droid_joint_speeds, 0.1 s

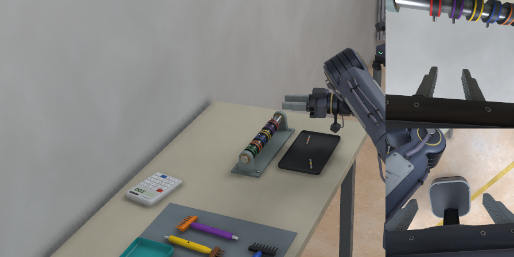R joints -31 30 2 85 -18 77 38, 443 -34 251, 0 0 -100, 0 -100 0, 110. L joints -12 70 11 75 -125 96 -47, 671 181 159, 62 78 -1, -78 62 -1, 41. Torso joints 540. Camera -886 1056 1032, 83 -30 -47, -38 -92 -9

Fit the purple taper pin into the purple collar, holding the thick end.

[0.00, -0.01, 0.00, -0.01, 0.00, 0.02, 0.00, 0.00, 0.15, -0.03, 0.31, 0.07, -0.21, 0.15, -0.13, 0.59, -0.006]
